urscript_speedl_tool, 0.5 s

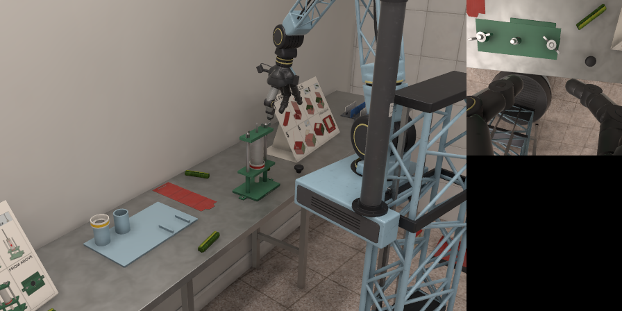R 151 627 1748, -12 99 6, 56 1 83, 56, tips 0 -40 176, 30 125 157, 0 39 178, -30 123 158. Base. Camera 1729, -1 42 91, 100 1 0

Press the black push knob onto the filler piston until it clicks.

speedl(in_tool([-0.023, 0.090, 0.019, -0.17, 0.12, 1.16]), a=5)
rq_move(161)
set_thumb([0.000, 0.000, 0.000])
set_index([0.000, 0.000, 0.000])
set_middle([0.000, 0.000, 0.000])
set_ring([0.000, 0.000, 0.000])
set_base([0.000, 0.000, 0.000])
